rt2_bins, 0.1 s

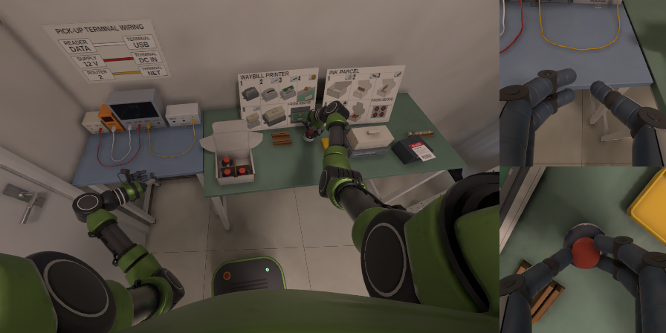R 734 -421 81, 20 -13 -97, -75 -66 -6, 20, tips 0 -18 144, 12 19 146, -12 19 146. L 535 362 148, 82 -12 -56, -14 -99 0, 14, tips 0 16 145, 12 -15 147, -12 -15 146. Base. Camera 102 -10 852, 51 -7 -86, -13 -99 0

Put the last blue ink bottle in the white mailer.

0 125 133 139 128 128 128 244 128 128 128 128 128 128 128 128 128 128 128 128 128 128 128 227 128 128 128 128 128 128 128 128 128 128 128 128
